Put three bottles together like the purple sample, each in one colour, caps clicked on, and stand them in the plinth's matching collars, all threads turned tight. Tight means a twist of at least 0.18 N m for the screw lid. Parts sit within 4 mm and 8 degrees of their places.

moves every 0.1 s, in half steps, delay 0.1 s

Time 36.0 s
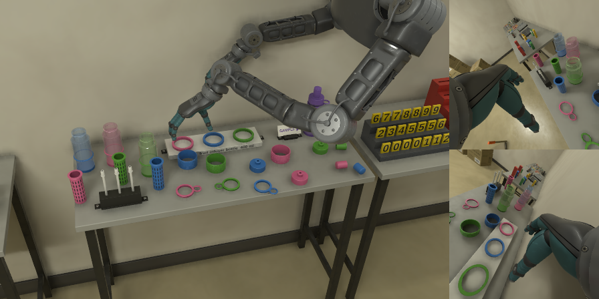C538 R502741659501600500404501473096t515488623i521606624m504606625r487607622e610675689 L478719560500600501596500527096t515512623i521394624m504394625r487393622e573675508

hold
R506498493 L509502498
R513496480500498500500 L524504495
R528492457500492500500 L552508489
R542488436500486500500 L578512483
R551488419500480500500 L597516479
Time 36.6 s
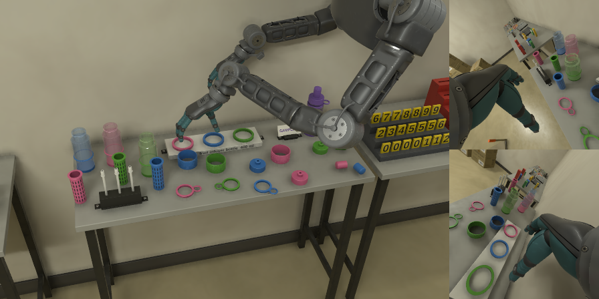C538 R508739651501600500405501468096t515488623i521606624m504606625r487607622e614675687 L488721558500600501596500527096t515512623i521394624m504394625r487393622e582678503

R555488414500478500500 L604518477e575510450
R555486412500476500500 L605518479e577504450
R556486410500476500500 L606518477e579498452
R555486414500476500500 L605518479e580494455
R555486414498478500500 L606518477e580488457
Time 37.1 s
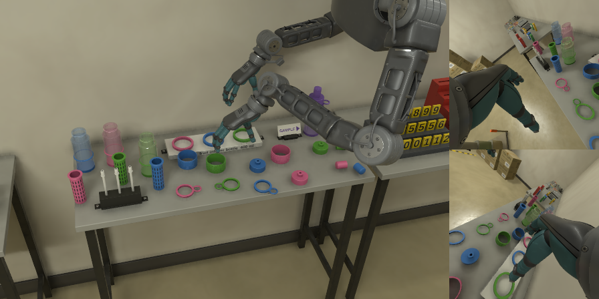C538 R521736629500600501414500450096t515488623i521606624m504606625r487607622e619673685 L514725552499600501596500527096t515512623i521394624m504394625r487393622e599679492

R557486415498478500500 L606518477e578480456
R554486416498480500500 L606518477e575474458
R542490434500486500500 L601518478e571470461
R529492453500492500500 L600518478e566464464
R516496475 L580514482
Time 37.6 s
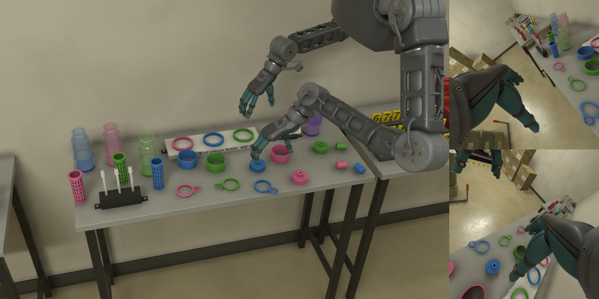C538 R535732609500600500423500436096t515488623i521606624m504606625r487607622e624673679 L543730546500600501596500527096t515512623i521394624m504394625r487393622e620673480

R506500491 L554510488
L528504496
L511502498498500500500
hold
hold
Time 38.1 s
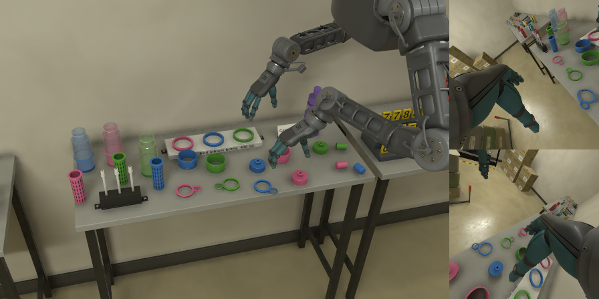C538 R536732606500600500424500435096t515488623i521606624m504606625r487607622e625673677 L554732544500600500596500527096t515512623i521394624m504394625r487393622e629668475

hold
B501500498
B502500493
B504500487
B507500480
B510500473
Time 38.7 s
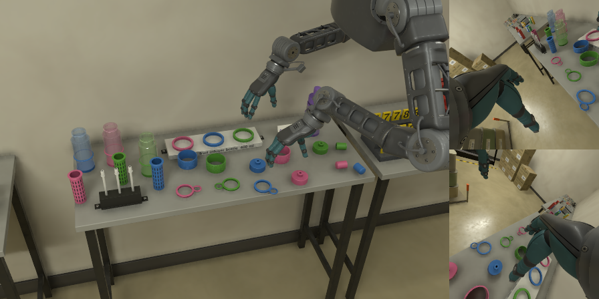C538 R535732609500600500421500438096t515488623i521606624m504606625r487607622e626673676 L550732546500600500597500523096t515512623i521394624m504394625r487393622e623668474

B513501466
B515501460
B517501455
B519502449
B522504444
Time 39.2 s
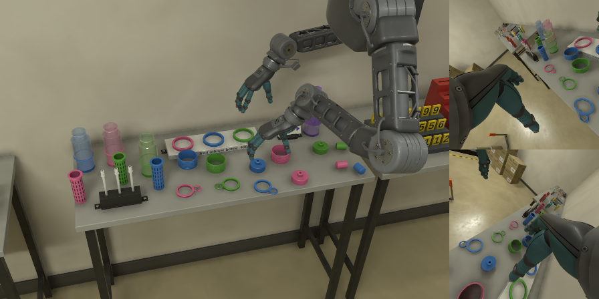C538 R531732617500600500414500449096t515488623i521606624m504606625r487607622e630673672 L537732552500600500600500510096t515512623i521394624m504394625r487393622e603668472

B525505439
B528506434
B529509430
B531511427
R500500498 B532513424
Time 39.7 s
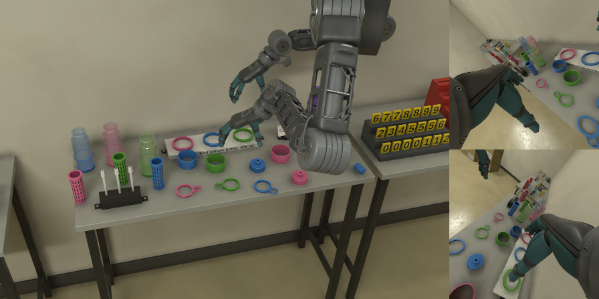C538 R524732629500600500403500475096t515488623i521606624m504606625r487607622e635673655 L513732566500600500598500482096t515512623i521394624m504394625r487393622e551668471

B533516421
B533519419
B533522417
B532524416
B531526416
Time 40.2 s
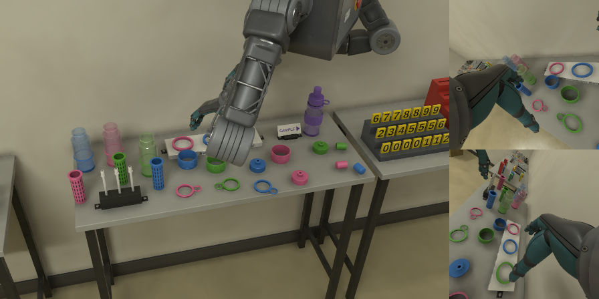C538 R520732639500600500400500503096t515488623i521606624m504606625r487607622e634673636 L492732581500600500590500456096t515512623i521394624m504394625r487393622e508668478

B529527416
B527529417
B524530418
B522531420
B519531422
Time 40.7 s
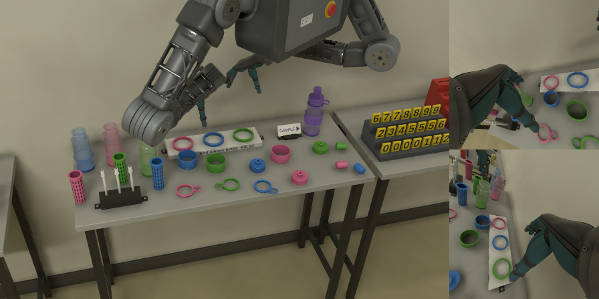C538 R520732645500600500406500534096t515488623i521606624m504606625r487607622e627673606 L474732598500600500571500430096t515512623i521394624m504394625r487393622e457668496

B516530425
B513528428
B511527432
B509525436
B506523441
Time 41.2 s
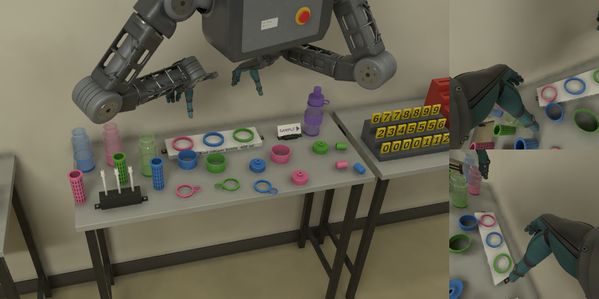C538 R523732644500600500419500558096t515488623i521606624m504606625r487607622e615673578 L466732612500600500549500413096t515512623i521394624m504394625r487393622e421668520

B504521446
B503519451
B503516457
B502513463
B500511469
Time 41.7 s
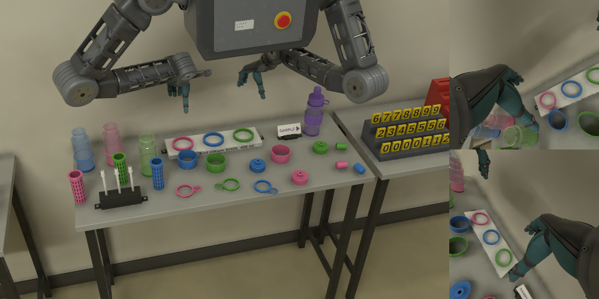C538 R527732641500600500431500572096t515488623i521606624m504606625r487607622e603673557 L465732620500600500532500405096t515512623i521394624m504394625r487393622e402668539

L500500498 B500508476
B501506483
B500504489
hold
hold
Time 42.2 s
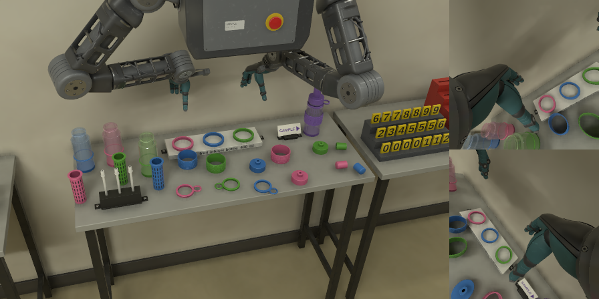C538 R528732639500600500437500577096t515488623i521606624m504606625r487607622e598673549 L465732622500600500525500403096t515512623i521394624m504394625r487393622e396668548

hold
L500500500
hold
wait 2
Li501500500r500508501
Li502500500m501500500r500538496
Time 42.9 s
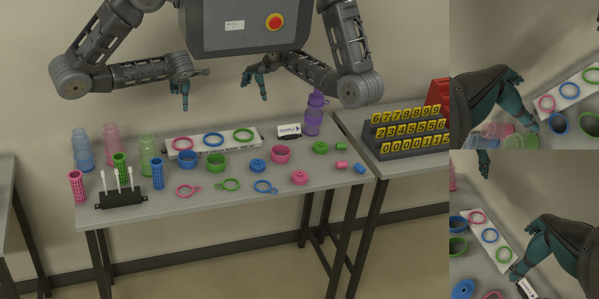C538 R528732639500600500436500577096t515488623i521606624m504606625r487607622e598673549 L466732622500600500525500403096t515512623i521394624m504394625r487395622e396668548

Lm502500500r502563471
Li502500500r502553451
Lr503526455
Lr501504474
hold
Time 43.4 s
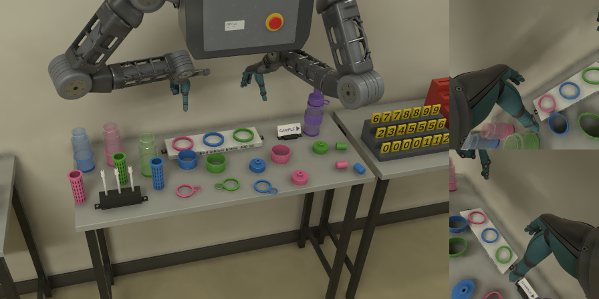C538 R528732639500600500436500577096t515488623i521606624m504606625r487607622e598673549 L466732622500600500525500403096t515512623i524395624m506394625r490461573e396668548

Lr500499495
hold
Ri501500500r500492501
Ri502500500m501500500r500462496
Rm502500500r502437471
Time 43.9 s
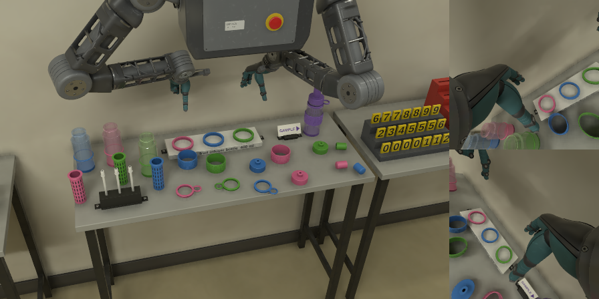C538 R528732639500600500436500577096t515488623i522605624m504606625r487601622e598673549 L466732622500600500525500403096t515512623i524395624m506394625r490460566e396668548

Ri502500500m502500500r502448450
Rr503474455
Rr501496474
hold
Rr500501495
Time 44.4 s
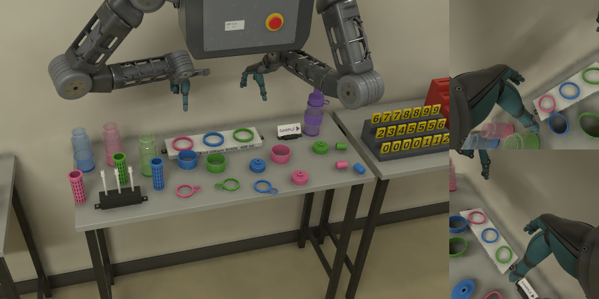C538 R528732639500600500436500577096t515488623i524605624m506606625r490540569e598673549 L466732622500600500525500403096t515512623i524395624m506394625r490460566e396668548

L493502494t500489501i500514501m500512500
Rr500500499 L481508485500496500500
L459516472500488500500t500493501i500505500m500512500
L440524459500478500500t500495500i500502500m500505500
L424530446500468500500t500495501i500503500m500501500
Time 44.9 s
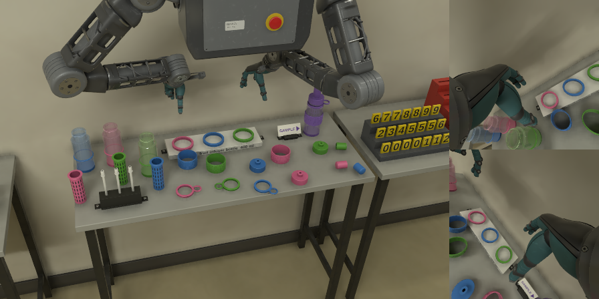C538 R529732639500600500436500577096t515488623i524605624m506606625r490540566e598673549 L459734618500600500531500405081t515502624i524406625m506407625r490460566e394665545

L420534438500464500500t500483501i499510501m500505500r500500498
L419538440500464498500t500496500i500501500m500503500r500501500e473454473
L419542449502466500500t500486499i499506500m500509499r500500498e479462483
L435542462502472500500t500507499i500496499m501498500r500500501
L464540479500482500500
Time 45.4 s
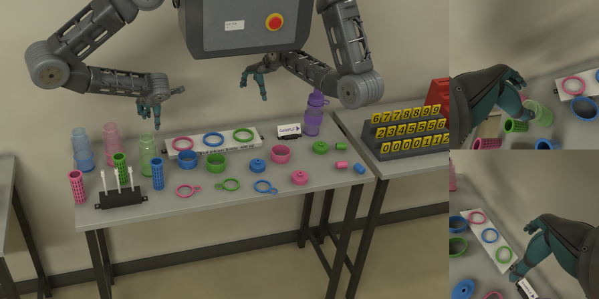C538 R528732639500600500436500577096t515488623i524605624m506606625r490540566e598673549 L438745603500600501560500420059t515488625i523414626m506414625r490460565e387653536

L483528492
Lm500498500
L498502500
hold
hold
R492510492500502502500t500502501i500496501m500499500e507500506 L500510500t500498500i500502500m500501500
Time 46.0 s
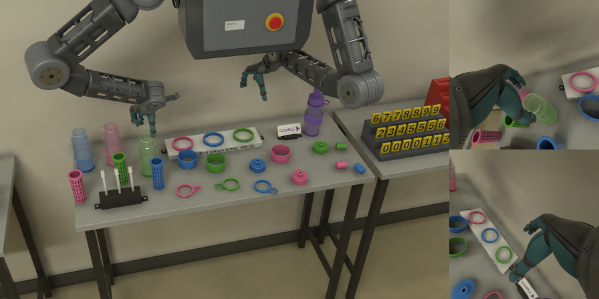C538 R528732639500600500436500577096t515488623i524605624m506606625r490540566e598673549 L435749601501600501564500423073t515497624i523409625m507409625r490460566e387653535

R481524483497504505500t500509502i499492502m500495500r500500498e511500507 L500524500t500491501i500505501m500504500r500500499
R471542473491510512500t500503501i500496501m500498500r500500499e499500498 L502538500t500495500i500506500m500505500r500500501
R461554462485518519500i500501500m500498500r500500501e497500497 L502544500t500497500m500505500r500500501
R457560455484520523500r500500501e493500494 L500538500t500501500i500499500m500501500
R457562455486520525500e498500500 L500526500t500493499i500503500m500505499r500500498
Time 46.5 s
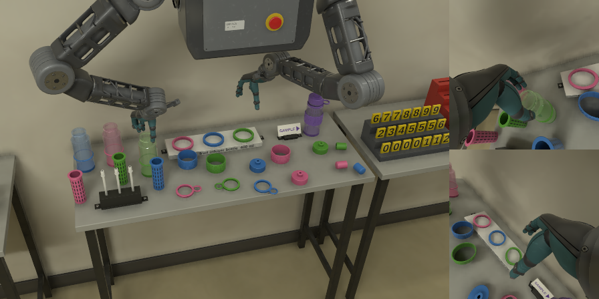C538 R522740633491599494443500582095t515492624i524601626m506603625r490540565e599673549 L435757601501600501564500423062t515492625i523415625m507414625r490460566e390657535

R454568452485520529500e496502501 L500512500t500497500i500505500m500505500r500500499
R454570450485518529500e498508510 L500504500t500497500i500505500m500505500
R454570450485516529500e494512515 Lt500496500i500505500m500505500r500500501
R455570455487516532500 Lt500496500i500505500m500505500
R456568461487516532500 Lt500496500i500505500m500505500
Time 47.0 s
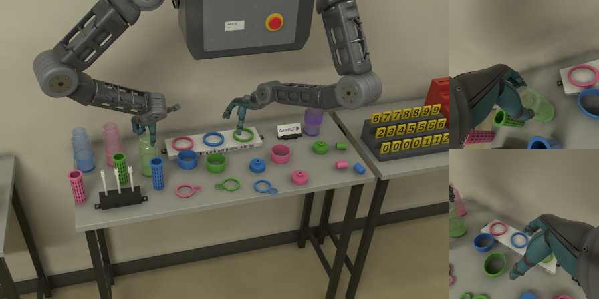C538 R508758619464592484458500591096t515491624i524602625m506603625r490540566e597675550 L435760601501600501564500423052t515487625i523420625m506420625r490460566e391659535

R460564468488514532500 Lt500496500i500505500m500501500
R465562475490514533500 Lt500501500i500505500m500499500
R472560479491514529500 Lt500495499i500502499m500503499
R478552487493508521500 Lt501486498i500505499m500507499r500500497
R489540493495504511500 Lt502477496i499509499m500510498
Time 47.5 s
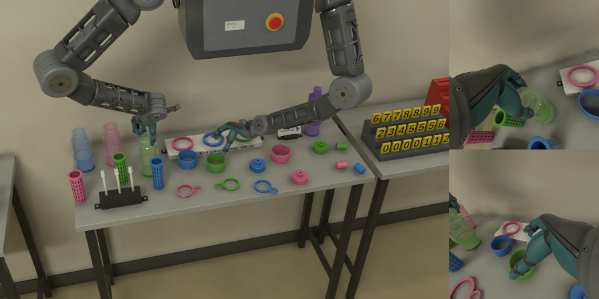C538 R497775610437575482471499596096t515491624i524602625m506603625r490540566e594682562 L435760601501600501564500423047t515486625i524425625m506423625r490460566e391659536

R497522497 Li499510499r500500497
L500498498t501478495i499512498m499512497r500500497
R500500500500500500500 L500484500
L503466503r500500497
L521448517500508500500r500499497
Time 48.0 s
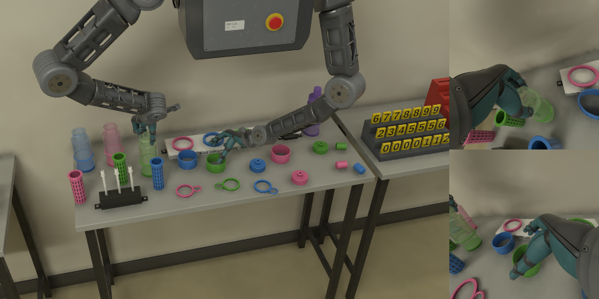C538 R495781609432571481473500596096t515491624i524602625m506603625r490540566e593684568 L435759601501600501564500423043t515483624i524425626m506424625r490460561e391658535

L542436532498516500500
L561438549500524500500t502478496i498512498r500499497
L571448555500528500500
L579458559500530498500e519536535
L580460562500530498500r500499499e521540542
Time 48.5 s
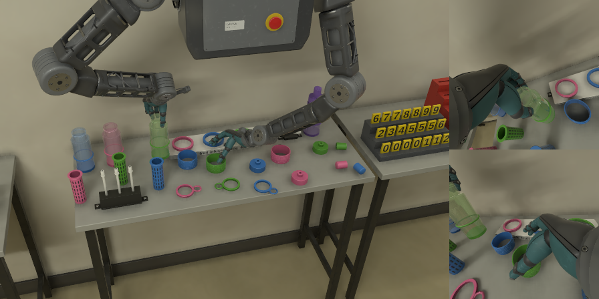C538 R495781609432571481473500596096t515491624i524602625m506603625r490540566e593684568 L447744611501600500550500414043t515483624i524425626m506425625r490458557e391660538

L578462563502526499500e529542542
L578462561501522494500e533544543
L578462561502518492500e537544545
L578460563504512491500e544544549
L578464561504508491500e550542551
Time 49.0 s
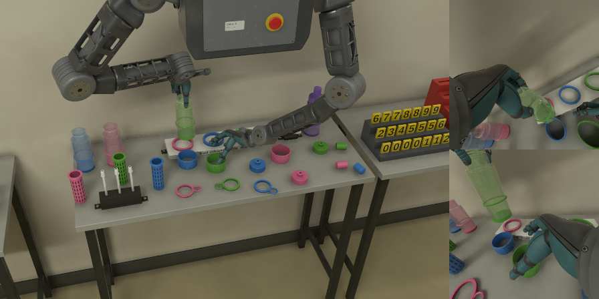C538 R495781609432571481473500596096t515491624i524602625m506603625r490540566e593685568 L468734628504600501529500404043t515483624i524426626m505425625r490457556e399672550

L581470560502506490500e558540552
L585482557502510492500e563538556
L591494552501516496500e566534560
L595512542500522502500e568530563
L599524535501526506500e570522561
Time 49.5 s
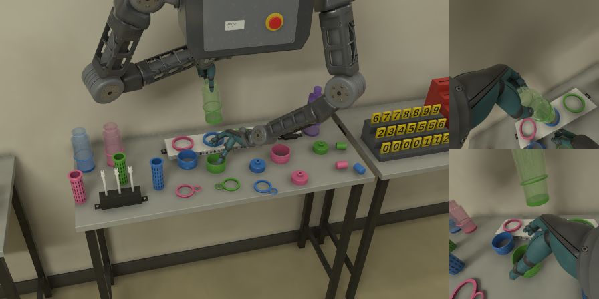C538 R495781609432571481473499596096t515491624i524602625m506603625r490540566e593684568 L492727644511599502519500402043t515483624i524426626m505425625r490457556e415682566

L598534531500530508500e569514559
L594542528500532510500e567508555
L583554523502528509500e561506547
L568560518503522507500
L541552509501514504500t500477495m501511497r500499500
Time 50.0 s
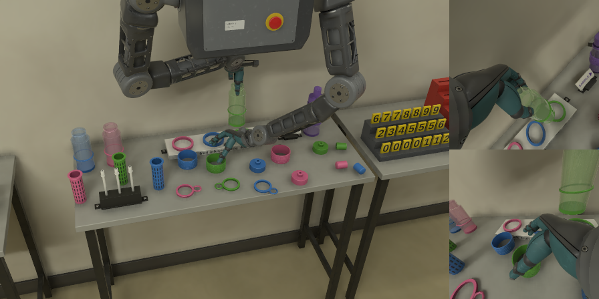C538 R495780609432571481473499596096t515491624i524602625m506603625r490540566e593684568 L517738652503600500493501400043t515483624i524426626m505425625r490457556e434686581

L518538504500506502500
L502520500500502500500
L500506500
hold
hold
